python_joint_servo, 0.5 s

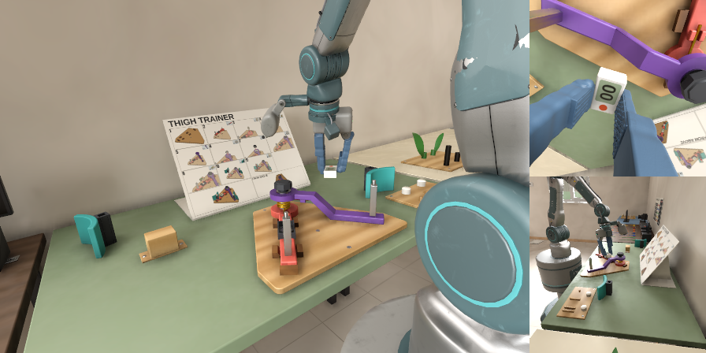R joints 2 6 125 -14 34 40, 488 -52 131, 26 -14 -95, 53 85 2, 28. Torso joints 20. Base. Camera -110 261 321, 93 -24 -29, -27 -96 -7
arm.servo_j([0.042, 0.107, 2.179, -0.238, 0.593, 0.700])
arm.gripper.move(0.028)
torso.move(0.020)
base.move(0.000, 0.000, 0.000)

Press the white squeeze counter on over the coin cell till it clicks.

arm.servo_j([-0.272, 0.011, 2.353, -0.311, 0.544, 0.891])
arm.gripper.move(0.000)
